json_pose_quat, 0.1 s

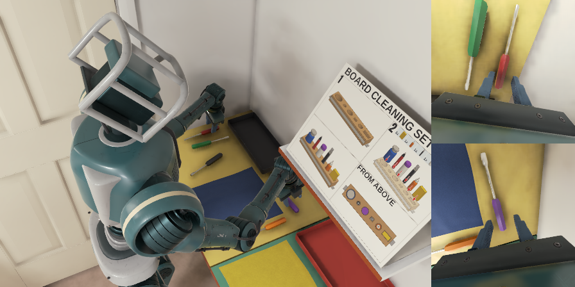R 560 -13 825, 26 2 -97, 96 12 26, 46. L 456 461 814, -2 19 -98, -5 98 19, 37. Base. Camera -68 -767 2078, 28 64 -72, 91 -41 -1
{"right": {"position": [0.560, -0.013, 0.825], "rotation": [0.091, 0.657, 0.743, 0.094], "gripper": 0.046}, "left": {"position": [0.456, 0.461, 0.814], "rotation": [0.007, 0.024, -0.995, -0.096], "gripper": 0.037}, "base": [0.000, 0.000, 0.000]}

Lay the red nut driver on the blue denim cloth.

{"left": {"position": [0.457, 0.461, 0.796], "gripper": 0.000}}
